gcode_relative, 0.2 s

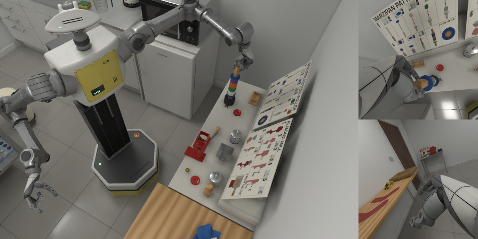R 309 -527 946, 85 17 -49, 24 -97 7, 48, tips 11 7 134, 16 95 136, 7 47 80, -11 44 71. L 486 645 1101, -34 -26 -91, -70 -57 42, 13, tips 15 -29 134, 16 -70 135, 7 -48 70, -11 -45 61. Base. Camera 983 -332 2064, -41 41 -81, 71 70 -1

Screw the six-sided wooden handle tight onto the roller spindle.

T2 G91 G1 X0.4 Y-2.0 Z0.0 A0.3 B-0.1 C-25.0 S0.0
T2 M100 (middle) 0.1 -1.0 -1.0
T2 M100 (ring) 0.0 -2.1 -0.7
